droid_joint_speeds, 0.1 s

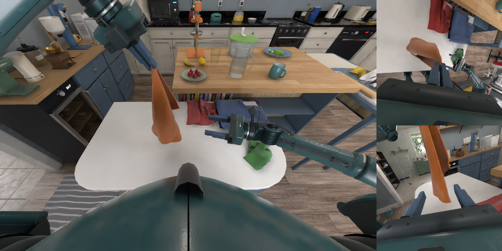R joints 39 60 -67 110 -16 26 -108, 432 -84 1034, 28 96 -8, 96 -28 1, 70. L joints 97 42 -66 100 103 -89 -119, 470 107 1249, 19 -43 -88, -8 -90 42, 5. Torso joints 476. Base. Head 0 49. Camera 107 0 1401, 66 0 -75, 0 -100 0

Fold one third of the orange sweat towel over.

[-0.12, 0.03, 0.06, 0.08, 0.03, -0.09, -0.09, 0.36, -0.01, 0.00, 0.01, 0.03, -0.04, -0.02, -0.23, 0.94, 0.000, 0.000, 0.000, 0.00, 0.00, 0.00]
